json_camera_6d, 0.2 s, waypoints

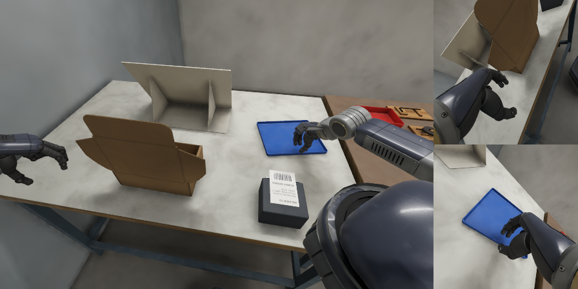R 308 7 698, -1 69 73, -6 -73 69, 22, tips 15 29 124, 23 66 126, 6 66 125, -10 40 66, -21 39 60. L -445 71 492, 0 71 71, -73 49 -48, 61, tips 15 -9 124, 24 -84 125, 6 -84 125, -10 -40 66, -21 -39 59. Base. Head -26 45. Camera 1333, 0 -71 -71
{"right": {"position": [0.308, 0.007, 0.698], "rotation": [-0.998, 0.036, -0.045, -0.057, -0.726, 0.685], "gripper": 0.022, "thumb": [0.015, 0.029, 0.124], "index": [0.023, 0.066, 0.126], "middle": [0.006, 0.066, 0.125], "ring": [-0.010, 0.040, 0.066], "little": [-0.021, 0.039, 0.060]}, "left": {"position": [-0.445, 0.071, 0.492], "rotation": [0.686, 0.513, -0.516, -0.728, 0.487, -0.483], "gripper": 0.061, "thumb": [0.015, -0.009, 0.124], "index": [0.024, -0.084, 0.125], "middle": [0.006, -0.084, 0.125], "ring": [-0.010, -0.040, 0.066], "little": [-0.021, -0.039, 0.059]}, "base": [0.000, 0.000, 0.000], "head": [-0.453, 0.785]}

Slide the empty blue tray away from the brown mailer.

{"right": {"position": [0.307, 0.021, 0.712], "rotation": [-0.998, 0.037, -0.045, -0.058, -0.727, 0.684], "gripper": 0.013, "thumb": [0.015, 0.038, 0.122], "index": [0.023, 0.061, 0.125], "middle": [0.006, 0.061, 0.124], "ring": [-0.010, 0.040, 0.064], "little": [-0.021, 0.039, 0.058]}, "left": {"position": [-0.445, 0.071, 0.492], "rotation": [0.686, 0.513, -0.516, -0.728, 0.487, -0.483], "gripper": 0.061, "thumb": [0.016, -0.009, 0.124], "index": [0.024, -0.085, 0.125], "middle": [0.006, -0.085, 0.125], "ring": [-0.010, -0.040, 0.066], "little": [-0.021, -0.039, 0.059]}, "base": [0.000, 0.000, 0.000], "head": [-0.452, 0.785]}
